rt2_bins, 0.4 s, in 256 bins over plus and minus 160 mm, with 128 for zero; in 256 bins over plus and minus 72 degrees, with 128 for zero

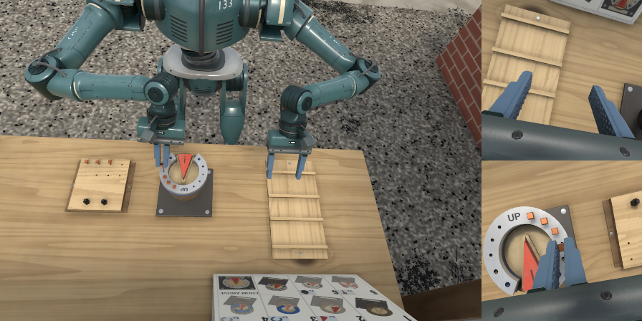R 479 -93 192, 37 -6 -93, -1 -100 6, 8. L 504 236 189, 52 0 -86, 1 -100 1, 70. Base. Camera 896 26 913, -51 11 -85, 3 99 11

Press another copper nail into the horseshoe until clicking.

0 128 128 120 128 128 128 255 128 128 128 128 128 128 92 128 128 128
